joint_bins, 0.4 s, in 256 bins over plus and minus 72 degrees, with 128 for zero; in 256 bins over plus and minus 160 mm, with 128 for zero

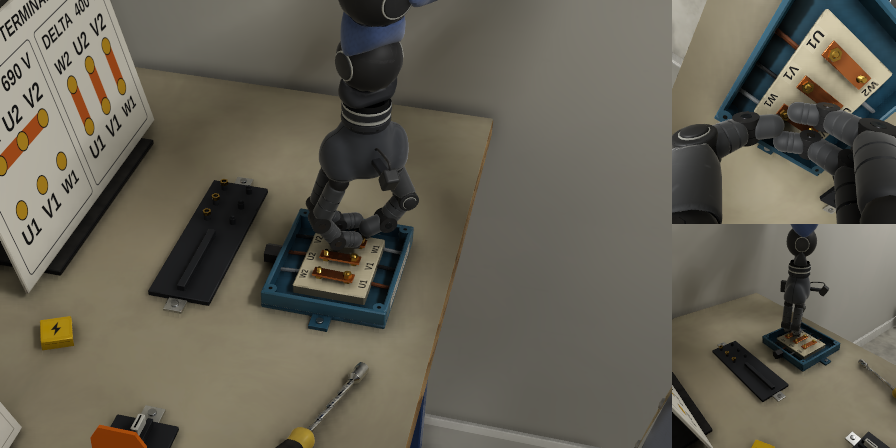R joints 107 43 -113 118 -75 3 105, 675 -226 834, 3 -2 -100, 52 85 0, 0, tips 0 -12 160, 15 13 162, -15 0 156. Torso joints 591. Base. Camera -25 680 1718, 50 -62 -60, -77 -64 2

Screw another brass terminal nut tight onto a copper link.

126 128 131 127 124 129 200 0 128 128 128 128 128 128 128 128 128 129 128 128 128
